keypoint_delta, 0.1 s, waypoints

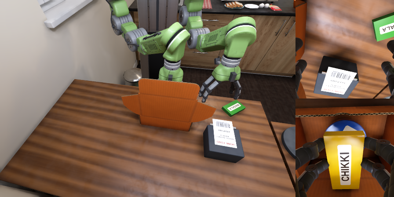R 74 478 419, -2 99 -10, 98 0 -19, 49, tips 19 -33 146, 18 33 146, -18 32 146, -18 -33 146. L 284 467 402, 1 99 -15, 100 0 9, 120, tips 19 68 146, 18 -68 147, -18 -68 147, -18 68 147. Base. Camera 597, -3 76 65, 100 4 0

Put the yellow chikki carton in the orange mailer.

R500500500514500496485500502t500509498i500485497m500485497r500516497 L499500501496499498505501498t500500501i500500500m500500500r500500500 B500500500
